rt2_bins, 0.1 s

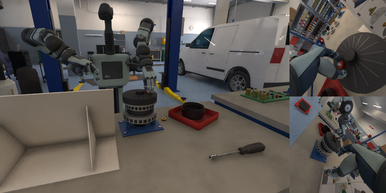R 486 -139 240, 10 20 -98, 40 89 22, 57, tips 12 5 104, 20 74 105, 6 74 105, -8 34 55. L 561 115 185, 2 1 -100, -100 -2 -2, 37, tips 12 -13 104, 20 -63 105, 5 -62 105, -8 -34 52. Base. Camera 1184 -105 384, -90 29 -33, 31 95 1

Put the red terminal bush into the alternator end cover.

0 128 128 128 128 128 128 74 128 128 128 128 128 128 128 128 128 128 128 128 128 128 128 128 128 128 126 128 128 128 128 128 128 128 128 128 128 128 129 128 128 128
